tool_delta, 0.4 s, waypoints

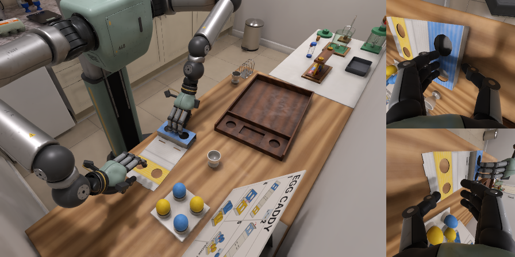R -183 621 403, 37 66 65, 32 -75 58, 40, tips 0 -29 145, 23 28 147, 0 28 146, -23 28 146. L -50 660 635, -23 88 -41, 43 47 77, 43, tips 0 31 145, 23 -30 147, 0 -30 147, -23 -30 147. Base. Camera 1579, 0 72 69, 100 0 0

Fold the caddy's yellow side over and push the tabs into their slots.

R501497504500500500501t500500500i500500500m500500500r500500501 L501501501500500500501t500500500i500500499m500501500r500500500 B500500500
